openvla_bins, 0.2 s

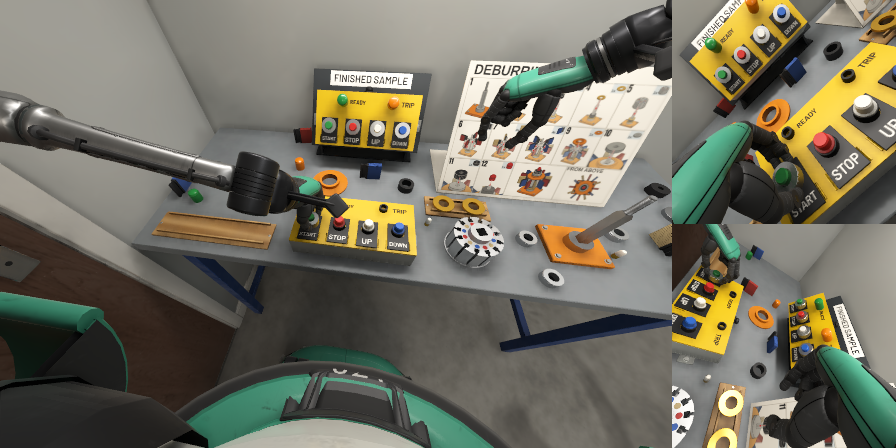R 311 -164 430, 0 57 82, -87 -40 28, 19, tips 15 23 124, 15 71 126, 6 43 74, -10 40 66, -21 40 59. L -55 -12 490, 1 58 81, -30 78 -56, 29, tips 18 -25 124, 24 -68 125, 5 -69 125, -10 -40 61, -21 -40 55. Base. Head 9 49. Camera 468, -2 -57 -82

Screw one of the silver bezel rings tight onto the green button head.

128 128 128 128 128 128 51 128 128 128 128 128 128 128 128 128 128 128 128 128 128 128 127 129 128 128 168 185 37 126 136 132 129 124 130 129 124 130 128 128 127 128 128 127 128 128 128 128 128
